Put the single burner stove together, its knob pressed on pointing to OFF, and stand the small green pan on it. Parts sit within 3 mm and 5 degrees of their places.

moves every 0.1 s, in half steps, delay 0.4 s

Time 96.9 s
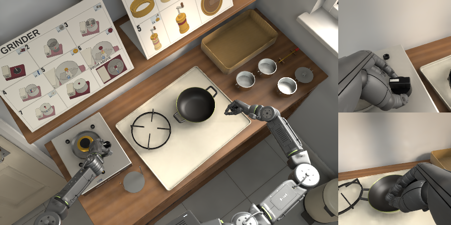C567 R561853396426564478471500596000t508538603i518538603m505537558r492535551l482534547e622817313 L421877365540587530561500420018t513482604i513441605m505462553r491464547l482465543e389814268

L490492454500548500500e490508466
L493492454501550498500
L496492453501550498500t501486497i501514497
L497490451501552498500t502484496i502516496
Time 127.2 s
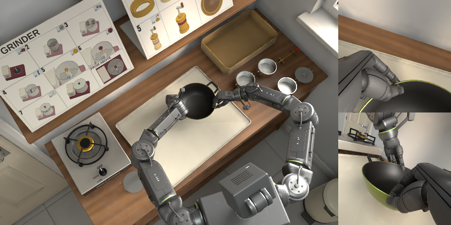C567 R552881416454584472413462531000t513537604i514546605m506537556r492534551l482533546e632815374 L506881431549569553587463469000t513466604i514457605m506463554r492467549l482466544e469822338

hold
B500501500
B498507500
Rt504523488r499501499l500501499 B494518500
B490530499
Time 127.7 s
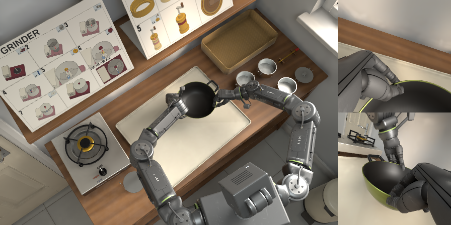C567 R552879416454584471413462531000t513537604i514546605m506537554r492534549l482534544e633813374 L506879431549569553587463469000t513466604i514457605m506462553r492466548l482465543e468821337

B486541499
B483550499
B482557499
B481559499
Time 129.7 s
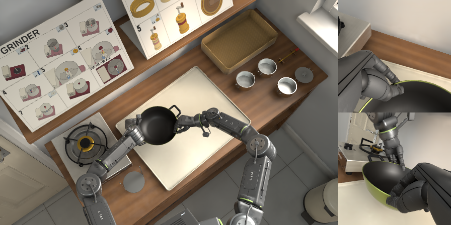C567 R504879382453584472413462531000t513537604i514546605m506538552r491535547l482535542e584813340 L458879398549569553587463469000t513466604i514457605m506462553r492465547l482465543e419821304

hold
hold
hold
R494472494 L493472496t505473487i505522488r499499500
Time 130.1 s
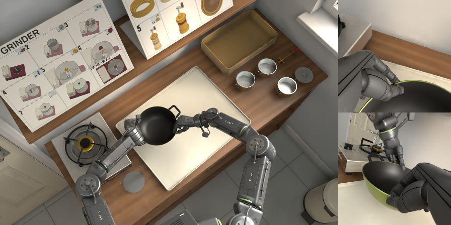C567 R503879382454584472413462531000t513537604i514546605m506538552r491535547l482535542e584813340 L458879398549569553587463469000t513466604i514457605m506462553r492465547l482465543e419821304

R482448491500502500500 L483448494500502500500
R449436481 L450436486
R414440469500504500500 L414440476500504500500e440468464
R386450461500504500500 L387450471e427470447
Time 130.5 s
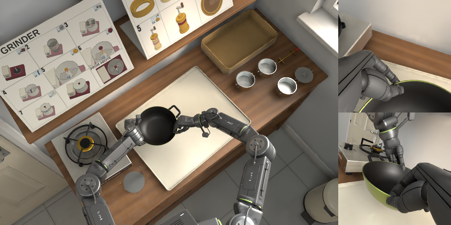C567 R503879382454584472413462531000t513537604i514546605m506538552r491535547l482535542e584813340 L458879398549569553587463469000t513466604i514457605m506462553r492465547l482465543e419821304

R374458461500504500500 L372458467500506500500e428474445
R369462461500504500500 L370462468e433480441
R370464459500504500500 L371464466500504500500e439484442
R370462459502504501500 L371462466500504500500e444486438
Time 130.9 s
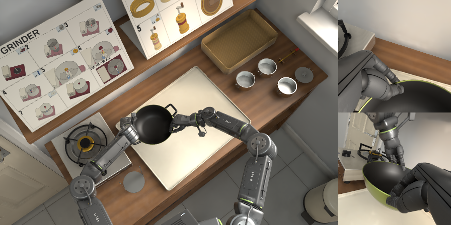C567 R497870380453584472413462533000t513536604i514546605m506538552r491535547l482535542e583807340 L451871396549570552587463468000t513465604i514456605m506462553r491464547l482465543e413817301

R373462459502504501500 L371464466500504500500e452488443
R370464459502504501500 L371464466500504500500e458488446
R370464459500506500500t505522488i505475486r500501500 L371464466502504501500e464492451
R370464459 L372464468502504501500e470496454
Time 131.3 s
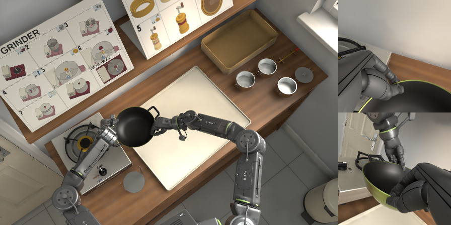C567 R475864374453584473414463535000t513536604i514546605m506538552r491535547l482535542e572803343 L430864392551570551586463466000t513465604i514456605m506462553r491464547l482465543e401813291

R372462460500506500500 L372462468500504500500e476496462
R373464459 L372464468500504500500e483498471
R375466460501504503500 L374466469500504500500e489500479
R384478463501504503500 L385480470502504501500e493504489
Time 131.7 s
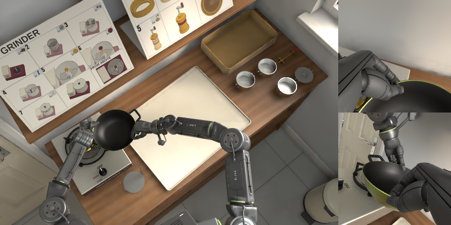C567 R453858368452584474415463536000t513537604i514546605m506538552r491535547l482535542e556800344 L408859386552569550585462463000t513465605i514456605m506462553r491464547l482465543e393811281

R401496466501504503500 L401496475502504501500
R436518475502504501500e438538479 L436520482
R469534486e470548491 L468532490
R494528494 L493528496
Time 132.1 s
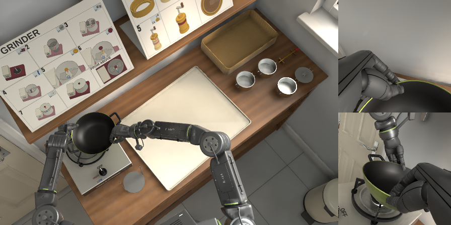C567 R431853362452584475415463539000t514537603i514546605m506538552r491536547l482535542e537797340 L387853381554569548584462461000t513466605i514456605m506462553r491464547l482465543e389810274

R504516498
hold
L502498497
hold
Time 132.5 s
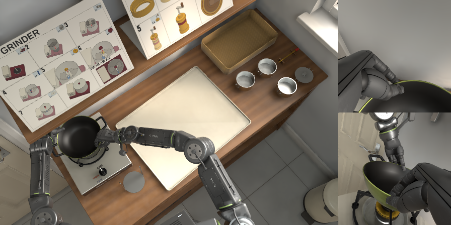C567 R417855358451584477416463540000t514537603i514546605m506538552r491536547l482535542e525801336 L373856378555569548583462459000t513466605i514456605m506462553r491464547l482465543e389812273

hold
R507498500 L505498499
R510500503500496500500 L507500497500496500500
R511504504500494500500 L508502495500494500500
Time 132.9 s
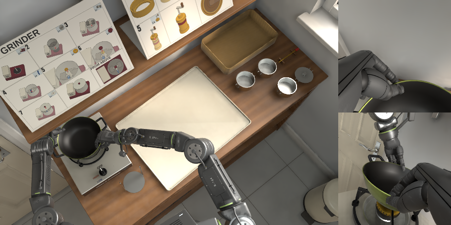C567 R417857358451584477417462540000t514537603i514546605m506538552r491536547l482535542e525803336 L373858378554569548583463459000t513466605i514456605m506462553r491464547l482465543e389813273

R511506504500494500500 L506504494500494500500
R510508503 L505506496
R507508500 L504508498
R505508499e499524502 L504508498
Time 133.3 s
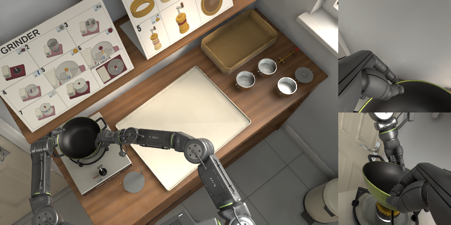C567 R417857358451584477416462540000t514537603i514546605m506538552r491536547l482535542e525803336 L373858378554569548584462460000t513466605i514456605m506462553r491464547l482465543e389813273

R505508499e499524502 L504506498
Re502520501 L504504498
hold
hold
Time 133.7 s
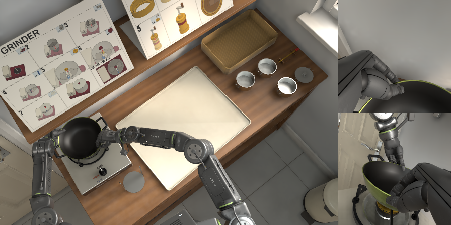C567 R418859359452584476415462538000t514537603i514546605m506538552r491536547l482535542e525805337 L374860378553569549584462462000t513466605i514456605m506462553r491464547l482465543e389813273

Lt503474486
hold
L504498498
hold
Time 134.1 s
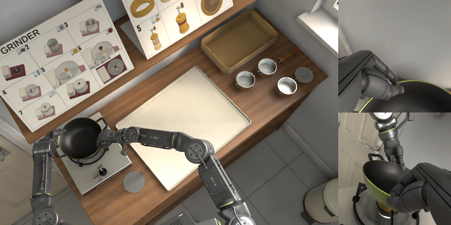C567 R418860359452584476415462538000t514537603i514546605m506538552r491536547l482535542e525808337 L374861378553569549584462462000t513466605i514456605m506462553r491464547l482465543e389814273

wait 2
Rt503520491i504477488 Lt503476488i504520489
Rt502509497i502489496 Lt501489496i502509496
Rt500499500i500501500 Lt500501500i500499500
hold
Rt500499500i499501500 Lt500501500i499499500
R504498498t500498500i499501500 Lt500501500i499498500
Rt500496500i499503500 Lt500503500i499496500
Rt499489500i499510499m500499504r500500501l500499503 Lt500510499i499490500m500502503r500500501l500500501
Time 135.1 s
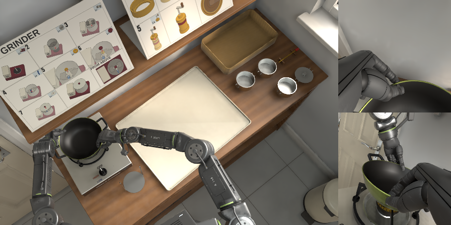C567 R418860359452584476415462538000t514535604i514548606m506538552r491536547l482535542e525808337 L373861378553569549585462462000t513468605i514455605m506462553r491464547l482465543e389814273

Rt499486500i499512499m500498506r500498505l500499502 Lt500513499i499487500m500501503r500502505l500502504
Ri500509500m500498505r500499504l501498505 Lt500510500m500501506r500501504l500501503
Rt500493500m500500505r500498504l500499502 Li500494500
Rm500500504r500498503l501498503 Lm500500505r500500502l501501503
Rr500499503l501499502 Ll501501503
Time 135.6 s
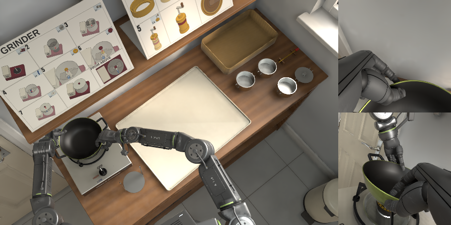C567 R418860359452584476415462538006t513528604i513554605m506537555r491536548l481535544e525808337 L374861378553569549584462462006t513474604i513448605m506463555r491464548l481465544e389814273

R504496498m500500502l501499502 L502496497
R505492499 L499492497r500500502
R514476499r500501501l500500501 L492478490m499500501l500500501
R525458501 L482460484
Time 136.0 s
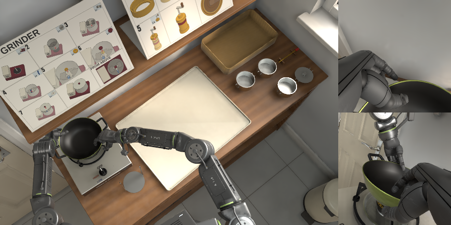C567 R418860359452584476415462538017t513519604i513561606m506536561r492533553l482532547e525808337 L374861378553569549584462462018t513482605i513440605m506464561r491466552l482467548e389814273

R540444499 L471446471r500500501
R554436493l500501501 L464440459
R569438479 L457440439
R585442463 L452444420
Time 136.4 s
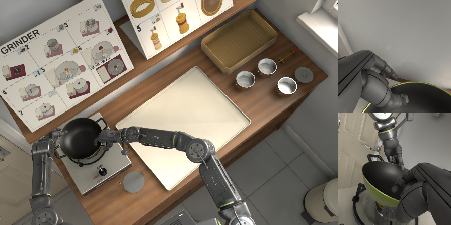C567 R419858359452584476415462538018t513518604i513561606m506536562r492534555l482532549e526807337 L372859377553569549585462462018t513482605i513440605m505464562r491466554l482467550e389813273

R595450455 L450450409
R595456450 L451456407
R581466455 L461466421
R560476466 L472474441
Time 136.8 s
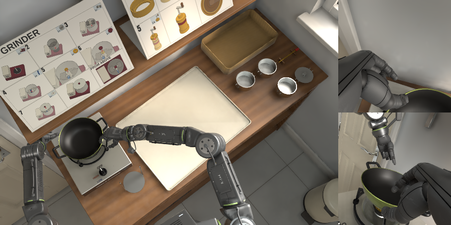C567 R428848358452584476416462538018t513518604i513561606m506536562r492534555l482533550e535797340 L366850370553569549585462462018t513482605i513440605m505464562r491466555l482467550e386811267

R538486479 L482484464
L492492481
hold
hold
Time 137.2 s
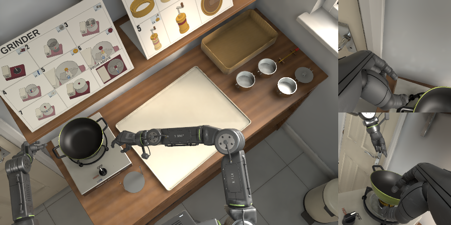C567 R443841350451584476416462538018t513518604i513561606m506536562r492534555l482533550e550787340 L358843355553569550585462462018t513482605i513440605m505464562r491466555l482467550e382809254

hold
hold
R504498498
R507498497 L505496499
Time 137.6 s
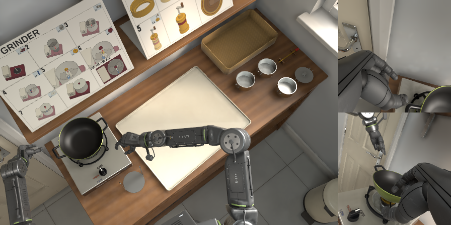C567 R446840349452584476415462538018t513518604i513561606m506536562r492534555l482533550e555784340 L356842352553569549584462462018t513482605i513440605m505464562r491466555l482467550e381809251

L507496500
hold
hold
hold
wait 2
